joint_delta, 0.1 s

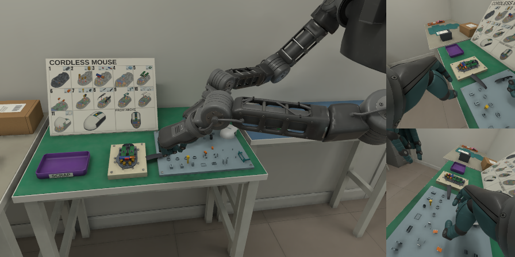R joints 31 13 -39 80 18 -60 45, 627 -47 60, -2 30 -95, 100 -4 -3, 28, tips 16 17 107, 16 77 108, 6 44 74, -10 40 66. L joints 56 21 -52 56 60 -48 26, 730 119 128, -6 -42 -90, -100 6 4, 16, tips 15 -26 125, 15 -69 127, 6 -43 75, -10 -40 66. Torso joints 424. Base. Camera 821 782 587, -19 -84 -50, -98 19 5

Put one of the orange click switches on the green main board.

R500500500500500500500501t500500500i499500500m500500500r500500500 L500500500500500500500546t500536499i500465498m500500500r500500501
